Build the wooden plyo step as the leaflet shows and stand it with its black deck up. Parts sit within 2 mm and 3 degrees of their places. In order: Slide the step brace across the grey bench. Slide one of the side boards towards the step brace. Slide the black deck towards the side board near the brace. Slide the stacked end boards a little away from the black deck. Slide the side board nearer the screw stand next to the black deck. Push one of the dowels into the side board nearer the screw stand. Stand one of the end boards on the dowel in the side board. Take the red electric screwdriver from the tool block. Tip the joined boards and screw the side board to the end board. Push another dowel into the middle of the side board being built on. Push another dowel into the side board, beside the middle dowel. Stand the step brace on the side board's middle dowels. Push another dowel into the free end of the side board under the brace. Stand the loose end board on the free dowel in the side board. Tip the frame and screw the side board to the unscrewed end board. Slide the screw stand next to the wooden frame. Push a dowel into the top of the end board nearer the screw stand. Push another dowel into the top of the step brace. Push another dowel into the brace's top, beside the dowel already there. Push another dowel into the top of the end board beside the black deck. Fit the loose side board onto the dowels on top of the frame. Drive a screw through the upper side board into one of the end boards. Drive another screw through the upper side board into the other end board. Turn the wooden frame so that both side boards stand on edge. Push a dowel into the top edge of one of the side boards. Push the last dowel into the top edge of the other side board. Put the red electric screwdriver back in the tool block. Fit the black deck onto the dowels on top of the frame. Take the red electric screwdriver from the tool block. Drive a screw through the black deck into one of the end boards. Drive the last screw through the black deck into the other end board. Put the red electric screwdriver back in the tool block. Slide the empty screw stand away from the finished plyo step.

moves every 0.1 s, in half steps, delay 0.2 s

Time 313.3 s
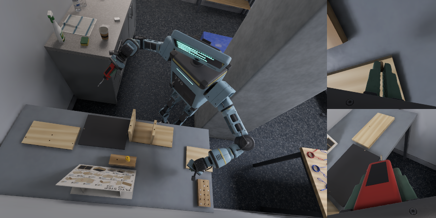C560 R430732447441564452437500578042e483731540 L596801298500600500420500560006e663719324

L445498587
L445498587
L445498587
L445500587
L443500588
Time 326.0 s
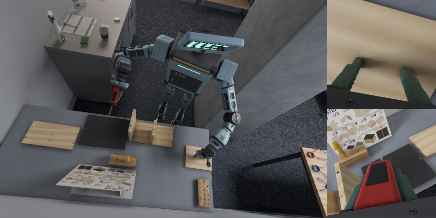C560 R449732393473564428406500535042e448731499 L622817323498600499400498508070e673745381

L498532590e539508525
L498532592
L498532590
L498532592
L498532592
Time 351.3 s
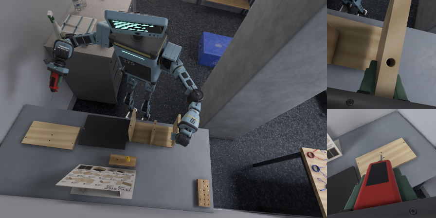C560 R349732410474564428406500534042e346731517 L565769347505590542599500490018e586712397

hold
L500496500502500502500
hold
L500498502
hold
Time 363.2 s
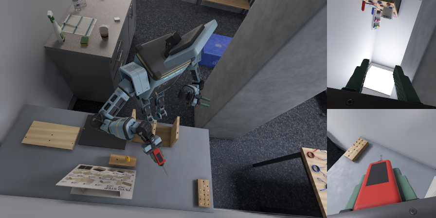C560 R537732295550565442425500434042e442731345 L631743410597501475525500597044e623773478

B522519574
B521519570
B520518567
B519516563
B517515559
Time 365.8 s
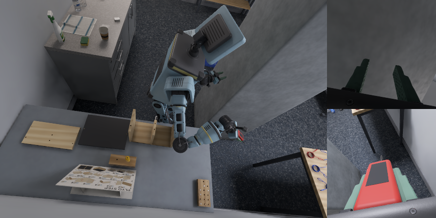C560 R668732338575564485480500402042e563731319 L674743486592501539461500592044e626773535

E377491
E359489
E350488
E353488
E367490
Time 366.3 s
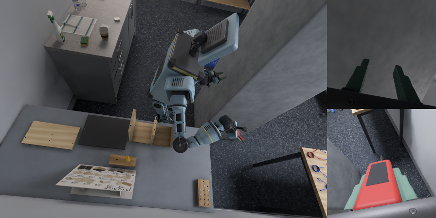C560 R668732338575564485480500402042e563731319 L674743486592501539461500592044e626773535

E391492
E423494
E456496
hold
hold
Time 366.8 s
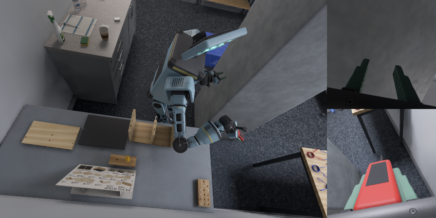C560 R668732338575564485480500402042e563731319 L674743486592501539461500592044e626773535

hold
hold
hold
hold
R486508479504504506500
R474520455506506514500
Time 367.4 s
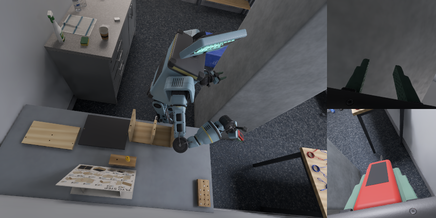C560 R668732338575564485480500402042e563731319 L674743486592501539461500592044e626773535

R459528434508508520500
R451534421510512525500
R446538412512514529500
R444538411511514531500
R444538411511514531500
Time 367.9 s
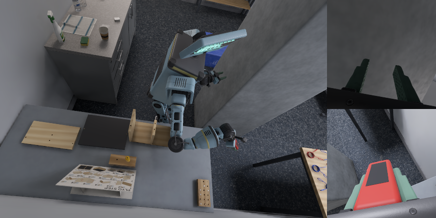C560 R657740319559579485471504404042e552723317 L674743486592501539461500592044e626773535

R444536411512514529500
R443536410512514529500
R445536414510514530500e505480496
R447536415510514530500
R446534412510514528500
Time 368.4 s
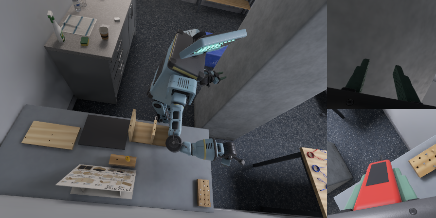C560 R642751294533594489457505410042e550718316 L674743486592501539461500592044e626773535

R444532411510514528500
R447536415512514529500
R454546427509512527500
R464554443507508522500
R479554467503504513500
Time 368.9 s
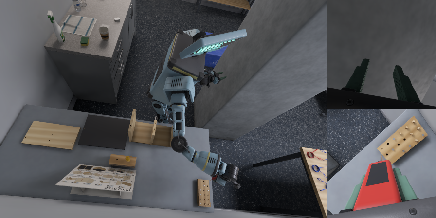C560 R627762271506600498445502416042e561721316 L674743486592501539461500592044e626773535

R493546487500502504500
R499528497
hold
hold
hold
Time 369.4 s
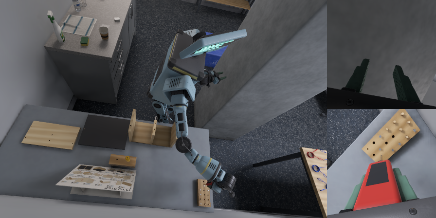C560 R624772266501600500443500418042e566724317 L674743486592501539461500592044e626773535

R512492495499500502500
R522488489
R518490491
hold
hold
hold
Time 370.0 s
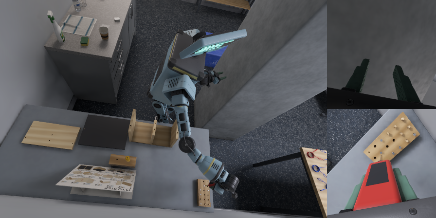C560 R627771265500600500443500418042e572724318 L674743486592501539461500592044e626773535

R502512501
R504522502
R502516501
hold
hold
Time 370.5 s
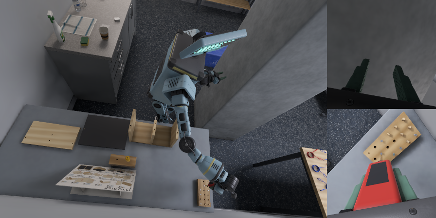C560 R627774265500600500443500418042e572725318 L674743486592501539461500592044e626773535

hold
R500504500
R500510500
R501512503
R499510502
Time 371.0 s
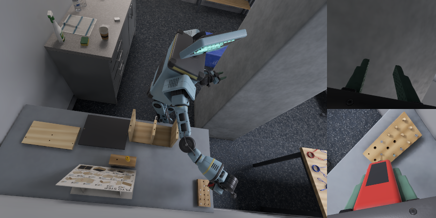C560 R627775265500600500443500418042e572726319 L674743486592501539461500592044e626773535

R500508500
R500508500
R502510501
R500512500
R500512500502500501500
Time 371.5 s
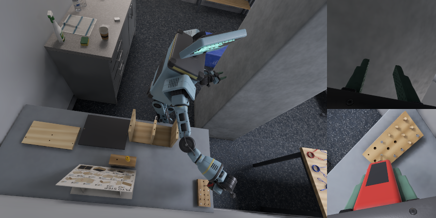C560 R627777265500600499443499418042e572727319 L674743486592501539461500592044e626773535

hold
hold
hold
hold
hold
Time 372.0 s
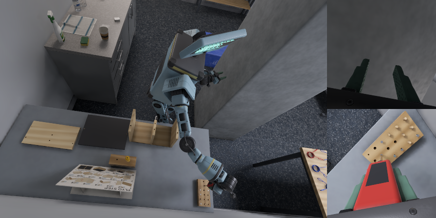C560 R627777265500600500443500418042e573727319 L674743486592501539461500592044e626773535

hold
R501506503
R500498500
R500490500
R500482500
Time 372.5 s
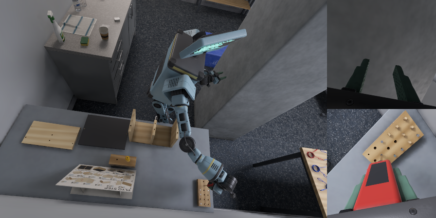C560 R627777265499600500443500418042e573727319 L674743486592501539461500592044e626773535

R502472501
R500468500
R500466500
R500464500
R500462500
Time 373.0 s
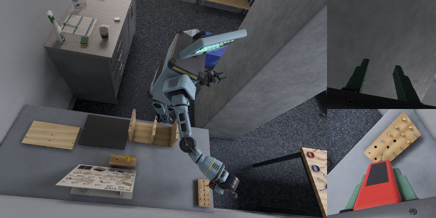C560 R627772265499600500443500418042e573725318 L674742486592501539461500592044e626773535

R500466500
R500478500
hold
hold
hold
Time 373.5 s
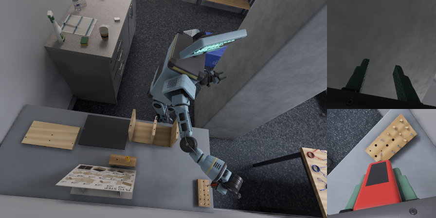C560 R627764265499600500443500418042e573722318 L674743486592501539461500592044e626773535

R504474506498500499500
R509450513497498496500
R522444536494494486500
R536450561491490478500
R543456578490488472500
R548458585489488469500e431478494
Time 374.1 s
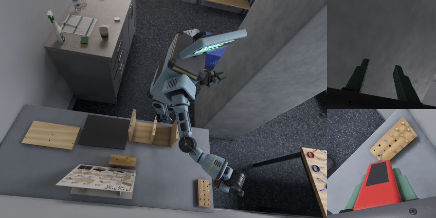C560 R631755270507600496446501416042e566721316 L674743486592501539461500592044e626773535

R551460589490488468500e442472495
R550458591490486468500e456480498
R552458592488486467500e470496501
R551458589488486467500
R551456589488486467500
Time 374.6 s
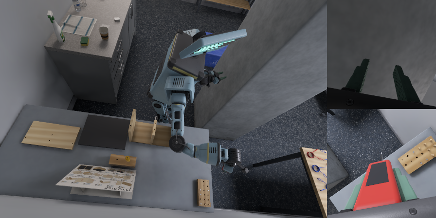C560 R645743294536593487457504410042e552716315 L674743486592501539461500592044e626773535

R551456589488486467500
R551456589487486469500
R549456588487486469500
R548456585489488469500
R544460581490488472500
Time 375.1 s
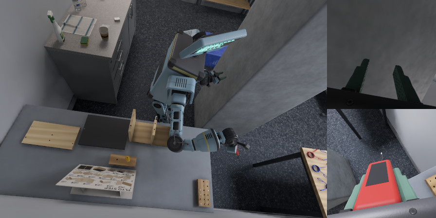C560 R657733316561577483469503405042e553720316 L674743486592501539461500592044e626773535

R537464568490488475500
R528474550494492481500
R513486527497496489500
R504494509
hold
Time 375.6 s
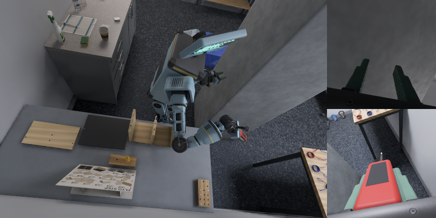C560 R668723336579559483479500402042e562727318 L674743486592501539461500592044e626773535

hold
hold
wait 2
R498500499
hold
hold
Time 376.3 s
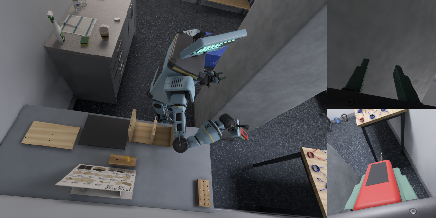C560 R669723337580557483480500402042e562727318 L674743486592501539461500592044e626773535

hold
B500500498
B499501493
B497503484
R497498501 B496504475
B495505467
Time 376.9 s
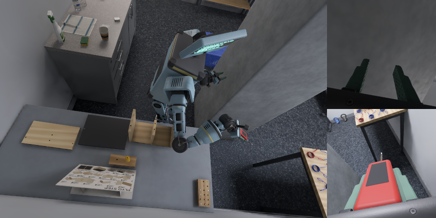C560 R668723336580557483479500402042e561727318 L674743485592501538462500592044e627773535

B494507459
B492508451
B491509443
B491510438
B490512433
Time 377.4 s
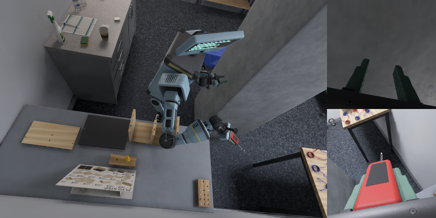C560 R644723326576557470464500407042e531727326 L674743472597501523477500597044e636773527

B489512428
B489513425
B489513423
B489513420
B489513420
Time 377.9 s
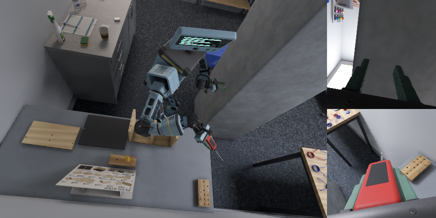C560 R600723317566557451440500420042e492727349 L669743450600501496504500600044e648773513

B488514421
B488514422
B489513424
B490512428
B490511431
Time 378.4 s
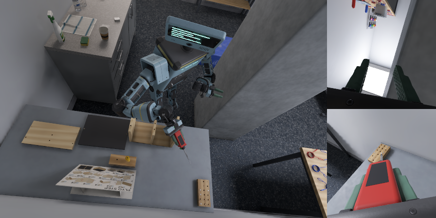C560 R551723322548557433419500442042e457727385 L657742428594501466534500594044e656773494

B490510437
B491509443
B493508450
B494507456
B495506464
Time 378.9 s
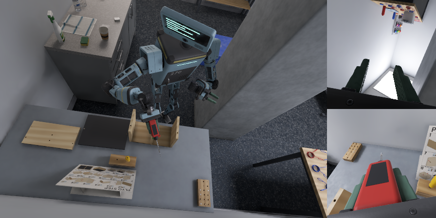C560 R514723337530557423407500464042e439727419 L642742413583501444556500583044e658773479

B496505473
B497503482
B498501490
B499501495
B498503491
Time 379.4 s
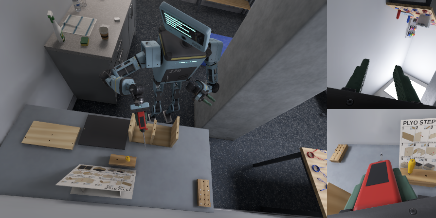C560 R499723346521557421403500474042e434727433 L635743408576501435565500576044e658773472

B496506480
B494509468
B493512458
B491515449
B490517442
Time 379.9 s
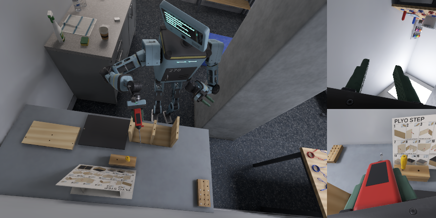C560 R492723352516557420402500480042e433727443 L631743406572501431569500572044e658773469

B489519435
B488520430
B488521426
B488522424
B487523422
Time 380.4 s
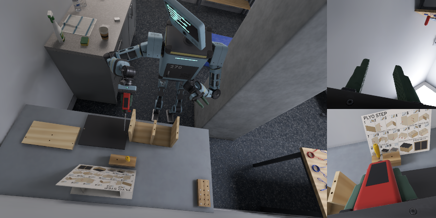C560 R467723384495557418400500506042e434727492 L616743400552501414586500552044e657773452

B487522424
B488522427
B489520431
B489519436
B490517442
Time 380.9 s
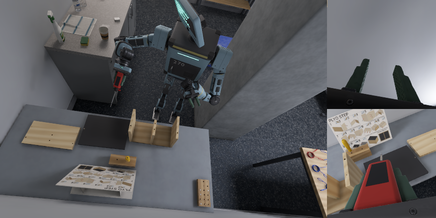C560 R451723421474557422405500532042e446727529 L599742398527501404596500527044e653773439

B492514450
B493511461
B494508470
B497505481
B499503491
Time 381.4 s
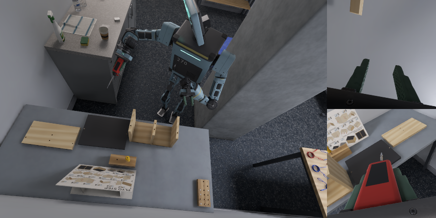C560 R446723454457557430415500552042e465727563 L585743399506501400600500506044e646773427

hold
hold
hold
hold
hold
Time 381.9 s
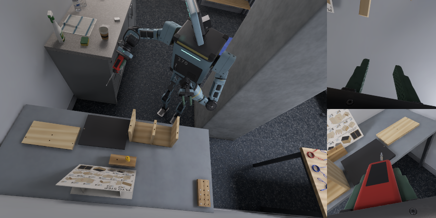C560 R446723458456557431416500554042e467727565 L583743399503501400600500503044e646773426

hold
E505501
E523503
E551507
E585512
E614516
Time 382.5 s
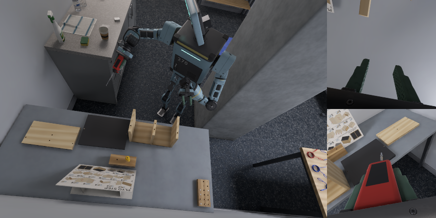C560 R446723458455557431416500554042e467727565 L583743399503501400600500503044e646773426

E635519
E644519
E641519
E626517
E602514
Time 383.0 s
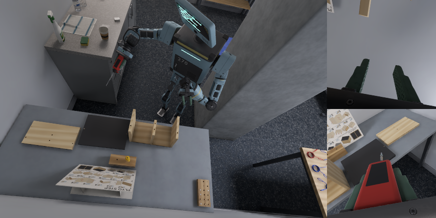C560 R446723458455557431416500554042e467727565 L583743399503501400600500503044e646773426

E568509
hold
hold
hold
hold
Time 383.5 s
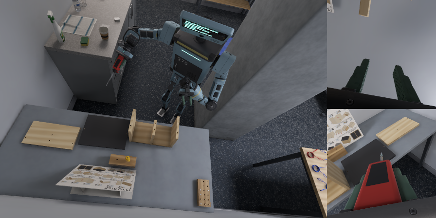C560 R446723458455557431416500554042e467727565 L583743399503501400600500503044e646773426

hold
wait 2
L493524498500502500500e512516526
L486552496500504500500e524532555
L480576496500506500500e532538574
L474592496498508501500e530536581
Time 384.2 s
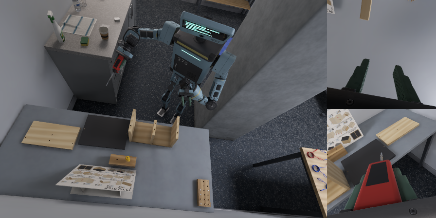C560 R446723458455557431416500554042e467727565 L582746399502501400600500502044e647774428

L471600494500510500500e525526566
L470604493500510500500
L472602492500510500500
L472602490500510500500
L473596479500508500500
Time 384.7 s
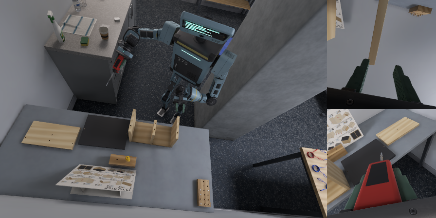C560 R446723458455557431416500554042e467727565 L575772397495500400600500495044e653782445

L475582468500506500500
L481552460
L491520459502502499500
L498506473
L500500492
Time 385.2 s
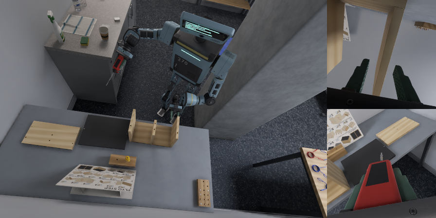C560 R446723458455557431416500554042e467727565 L568793388489500401599500489044e650782444

hold
hold
hold
hold
L505504484
L511508467500498500500
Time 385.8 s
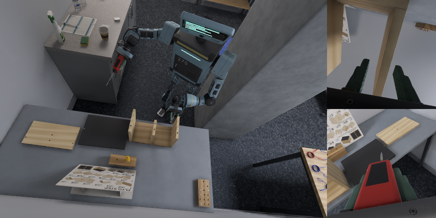C560 R446723458455557431416500554042e467727565 L568793387489500401599500489044e650782443

L506506454
L500502448e493488471
L497500444
L495500445
L496500447
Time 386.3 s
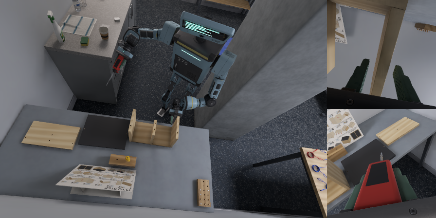C560 R446723458455557431416500554042e467727565 L569794376490500400600500490044e649779437

L496500453
L497500463
L498500473
L498498486
hold
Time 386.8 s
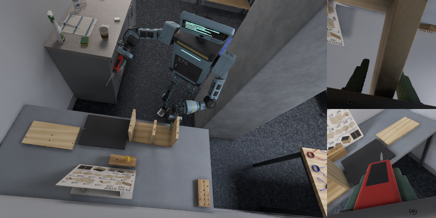C560 R446723458455557431416500554042e467727565 L568795364490500400600500490044e647777433

hold
hold
L500500500500500500460
L502500499500500500460
L502500499500500500464
hold
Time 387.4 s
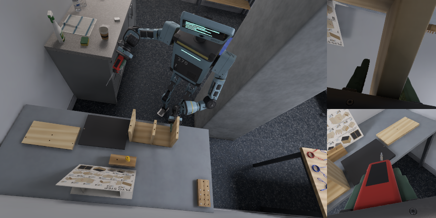C560 R446723458455557431416500554042e467727565 L567795363490500401599500490029e646777432

hold
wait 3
L500496494506498498500
L499486484516498497500
L498478473526498496500
L498474467530498495500
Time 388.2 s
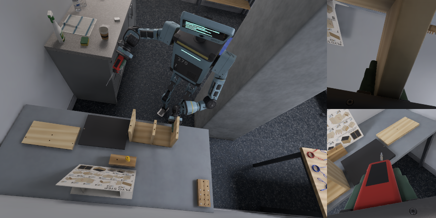C560 R446723458455557431416500554042e467727565 L567794362490502401599501490018e647777432

L499474471528498495500
L500472479528500495500
L501474502526500496500
L504478534522500497500
L507486561520500496500
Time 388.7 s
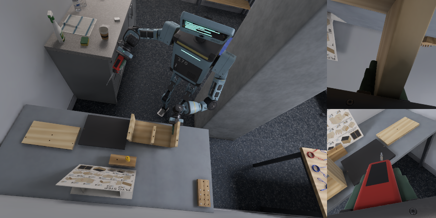C560 R446723458455557431416500554042e467727565 L567788355490530405600501490018e646774427

L508490571519500494500
L508492573521502493500
L508492571523502493500
L505496557524504490500
L503498535524504490500
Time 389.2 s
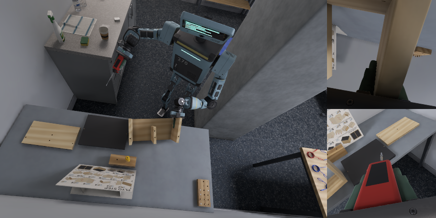C560 R446723458455557431416500554042e467727565 L568785371491546412600504492019e647777433

L500498515521504493500
hold
L499498504
hold
hold
